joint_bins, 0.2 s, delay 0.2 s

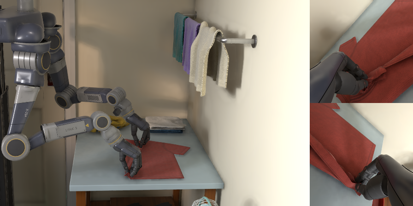R joints -69 -17 58 108 5 -63 16, 426 -204 24, 0 0 -100, 100 -1 0, 0, tips 14 39 124, 21 53 126, 4 54 125, -13 53 122, -29 54 110. L joints 39 23 -76 92 7 -64 26, 487 60 24, 0 0 -100, -96 27 0, 0, tips 16 -40 125, 21 -54 127, 4 -52 124, -13 -53 122, -29 -54 110. Torso joints 590. Base. Camera 312 -1672 740, 13 95 -29, 99 -12 5

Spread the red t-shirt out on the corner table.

124 137 139 124 127 126 118 86 128 128 128 128 128 128 128 129 128 129 131 127 128 127 128 120 134 133 122 132 130 131 90 128 129 128 128 128 128 128 127 128 128 125 128 128 128 128 128 128 128 128
